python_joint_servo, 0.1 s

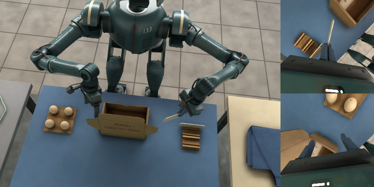R joints 86 37 -66 107 -105 106 116, 486 -149 107, 32 -2 -95, -74 -63 -23, 87. L joints 89 60 -67 103 -80 93 -16, 469 252 122, 16 -29 -94, -88 -48 0, 2. Torso joints 247. Base. Camera 959 85 1189, -47 -2 -88, -11 99 4
right.servo_j([1.502, 0.642, -1.149, 1.875, -1.832, 1.846, 2.018])
right.gripper.move(0.087)
left.servo_j([1.545, 1.052, -1.162, 1.798, -1.392, 1.628, -0.286])
left.gripper.move(0.002)
torso.move(0.247)
base.move(0.000, 0.000, 0.000)

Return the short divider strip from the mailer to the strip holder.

right.servo_j([1.551, 0.589, -1.225, 1.843, -1.806, 1.813, 2.221])
left.servo_j([1.521, 1.053, -1.162, 1.654, -1.375, 1.663, -0.591])
left.gripper.move(0.004)
torso.move(0.250)
